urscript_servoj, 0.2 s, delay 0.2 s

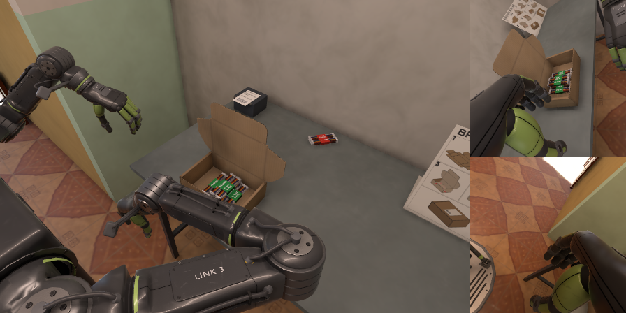R joints 86 38 -99 137 75 -48 11, 246 -6 125, -4 -1 -100, -1 100 -1, 56, tips 15 11 125, 21 82 126, 4 82 126, -13 83 122, -27 85 109. L joints 50 57 -23 123 94 -86 -6, 387 195 267, 5 -8 -100, -48 87 -9, 62, tips 15 -8 125, 21 -85 126, 4 -85 125, -13 -86 122, -27 -88 109. Torso joints 396. Base. Camera 91 -444 759, 57 44 -70, 61 -79 0
servoj([1.4939, 0.6681, -1.7242, 2.3845, 1.3069, -0.8450, 0.1981]) # right
rq_move(105) # right
set_thumb([0.015, 0.011, 0.125]) # right
set_index([0.021, 0.082, 0.126]) # right
set_middle([0.004, 0.082, 0.126]) # right
set_ring([-0.013, 0.083, 0.122]) # right
set_little([-0.027, 0.085, 0.109]) # right
servoj([0.8777, 0.9944, -0.3999, 2.1507, 1.6355, -1.4951, -0.1034]) # left
rq_move(91) # left
set_thumb([0.015, -0.008, 0.125]) # left
set_index([0.021, -0.085, 0.126]) # left
set_middle([0.004, -0.085, 0.125]) # left
set_ring([-0.013, -0.086, 0.122]) # left
set_little([-0.027, -0.088, 0.109]) # left
set_torso([0.396])
set_base([0.000, 0.000, 0.0000])

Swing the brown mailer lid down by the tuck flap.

servoj([1.4939, 0.6667, -1.7237, 2.3873, 1.3035, -0.8466, 0.2037]) # right
set_index([0.021, 0.083, 0.126]) # right
set_middle([0.004, 0.083, 0.126]) # right
servoj([0.8759, 0.9977, -0.3969, 2.1544, 1.6387, -1.4945, -0.1025]) # left
set_index([0.021, -0.086, 0.126]) # left
set_little([-0.028, -0.088, 0.109]) # left
set_base([-0.001, 0.000, -0.0001])
